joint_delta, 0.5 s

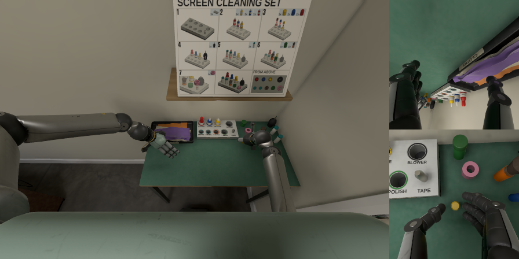R joints 0 9 7 96 -22 -66 107, 574 -317 46, 49 -4 -87, 0 -100 5, 32, tips 0 -26 145, 23 24 146, 0 24 147, -23 24 147. L joints 76 49 -112 104 -33 -11 -13, 517 150 94, 23 -39 -89, 85 52 -1, 126, tips 0 75 145, 23 -74 147, 0 -74 147, -23 -74 147. Torso joints 867. Base. Head 0 54. Camera 127 1 784, 58 0 -81, 0 -100 0

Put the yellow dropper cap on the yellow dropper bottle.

R501506490478515520495501t500500500i500500500m500500500r500500500 Lt500500500i500500500m500501500r500500500 B500500500
